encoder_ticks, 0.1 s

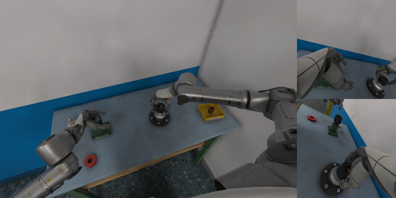R joints 31 62 -53 113 60 -45 1, 573 -263 106, 0 -2 -100, 62 78 -2, 59, tips 12 13 134, 26 89 136, 7 88 136, -11 45 68. L joints 19 42 -55 126 -2 -47 113, 531 39 201, 15 -79 -59, -98 -18 0, 37, tips 13 -14 134, 17 -87 135, 7 -47 80, -11 -43 71. Torso joints 861. Base. Head -20 48. Camera 129 -28 738, 63 -23 -75, -34 -94 0
2397,2758,1449,3335,2731,1539,2061,59,12,13,134,26,89,136,7,88,136,-11,45,68,2259,2530,1420,3482,2025,1519,3338,37,13,-14,134,17,-87,135,7,-47,80,-11,-43,71,861,0,0,2048,1823,2595

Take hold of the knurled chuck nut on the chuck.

2500,2761,1418,3239,3091,1479,1583,58,12,14,134,26,89,136,7,88,136,-11,44,70,2258,2531,1420,3482,2024,1519,3338,38,13,-14,134,17,-87,135,7,-47,80,-11,-44,71,861,0,0,2048,1824,2595
